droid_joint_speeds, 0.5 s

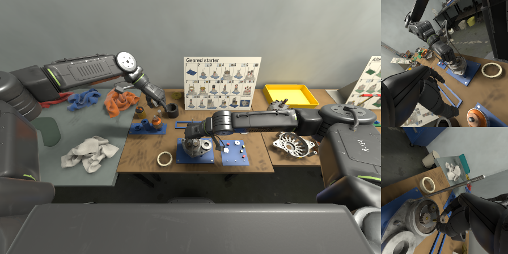R joints 74 40 -100 122 51 -41 -6, 409 -8 116, 34 2 -94, -5 100 0, 8, tips 13 25 104, 13 55 105, 6 37 55, -8 36 49, -18 34 44. L joints 95 43 -106 85 132 -66 -79, 508 142 202, 0 0 -100, 32 95 0, 41, tips 13 -3 105, 13 -76 105, 5 -37 62, -8 -34 56, -17 -33 50. Torso joints 747. Base. Head 0 56. Camera 125 0 625, 56 0 -83, 0 -100 0

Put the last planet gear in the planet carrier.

[-0.04, 0.02, 0.01, 0.03, -0.10, -0.01, 0.03, 1.00, 0.000, 0.000, 0.000, 0.000, 0.000, 0.000, 0.000, 0.000, 0.000, 0.000, 0.000, 0.000, 0.000, 0.000, 0.000, 0.00, 0.00, 0.00, 0.00, 0.00, 0.00, 0.00, 0.49, 0.000, 0.000, 0.000, 0.000, 0.000, 0.000, 0.000, 0.000, 0.000, 0.000, 0.000, 0.000, 0.000, 0.000, 0.000, 0.000, 0.000, 0.000, 0.000, 0.00, 0.00]
